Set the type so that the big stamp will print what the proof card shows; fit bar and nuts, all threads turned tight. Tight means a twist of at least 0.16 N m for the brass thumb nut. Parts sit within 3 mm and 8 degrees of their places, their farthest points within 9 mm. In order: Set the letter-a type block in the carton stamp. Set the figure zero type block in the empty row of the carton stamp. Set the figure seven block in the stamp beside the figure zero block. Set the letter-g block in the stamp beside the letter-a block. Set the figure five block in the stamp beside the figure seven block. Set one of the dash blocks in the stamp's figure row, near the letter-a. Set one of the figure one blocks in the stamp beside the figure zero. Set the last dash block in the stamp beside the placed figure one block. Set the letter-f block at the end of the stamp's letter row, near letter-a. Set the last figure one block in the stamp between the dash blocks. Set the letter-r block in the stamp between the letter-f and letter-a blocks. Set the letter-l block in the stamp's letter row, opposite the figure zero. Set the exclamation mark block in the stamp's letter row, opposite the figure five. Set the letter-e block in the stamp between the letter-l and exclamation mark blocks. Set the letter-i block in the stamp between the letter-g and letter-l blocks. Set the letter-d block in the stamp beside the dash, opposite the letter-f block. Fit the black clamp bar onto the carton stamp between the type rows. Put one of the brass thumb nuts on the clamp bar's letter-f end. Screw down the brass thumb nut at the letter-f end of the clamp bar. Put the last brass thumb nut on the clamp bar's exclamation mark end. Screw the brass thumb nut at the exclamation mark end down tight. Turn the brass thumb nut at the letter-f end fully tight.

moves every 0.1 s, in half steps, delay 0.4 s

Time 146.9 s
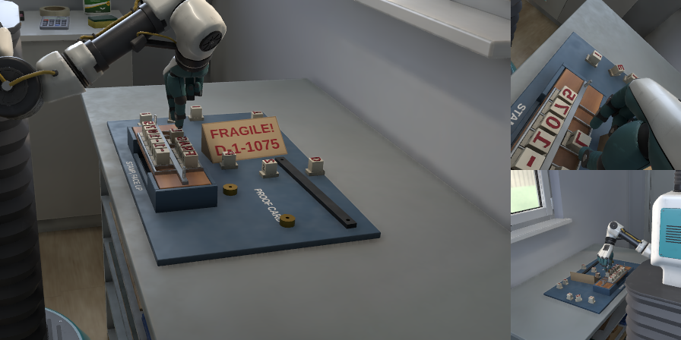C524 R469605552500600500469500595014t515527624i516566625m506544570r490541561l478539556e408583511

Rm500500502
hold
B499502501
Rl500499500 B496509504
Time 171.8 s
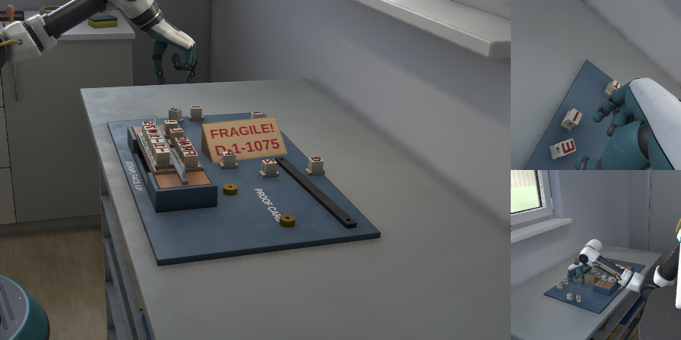C524 R461606611500600500597500526028t515517625i515576625m506543574r490540566l478539559e368586580

R498526501497554500500
R497540500499538498500
R497544500500522500500
R497538500
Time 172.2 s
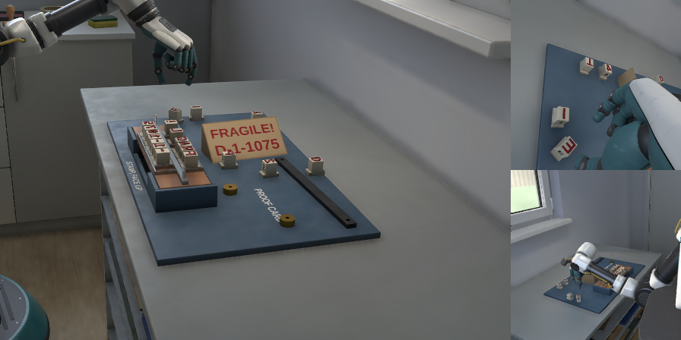C524 R461606611500600500598500480028t515517625i515576625m506543574r490540566l478539559e366586591

R497520500
R497508500
hold
hold
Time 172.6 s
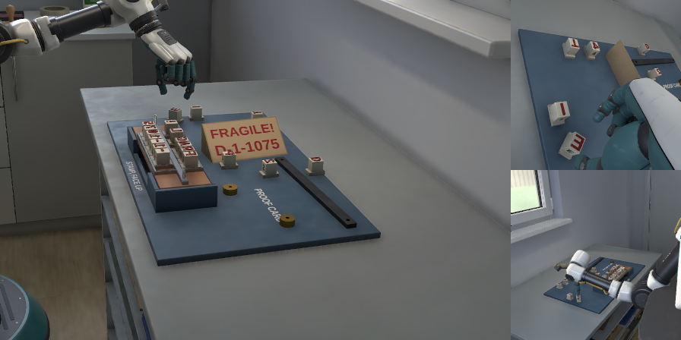C524 R461614611500600500590500457028t515517625i515576625m506543574r490540566l478539559e365585596

hold
R497512500500502500500t500505500i500496500
R497526500500504500500
R496536501500506500500t500505500i500496500
R497532502t500505500i500496500
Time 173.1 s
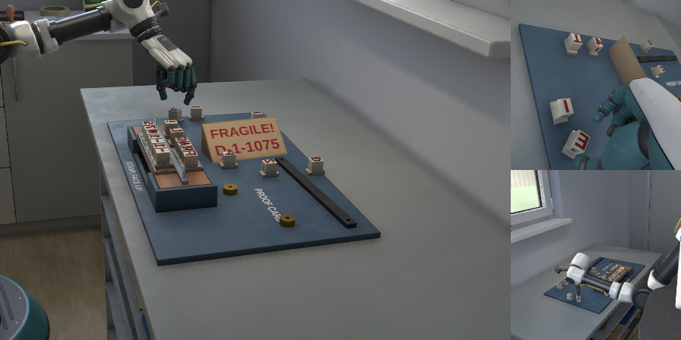C524 R461616611500600500590500457028t515517625i515576625m506543574r490540566l478539559e365585596

R497520502t500504500i500496500
R498506501499502498500t500505500i500496500
Rt500505500i500496500
Rt500505500i500496500
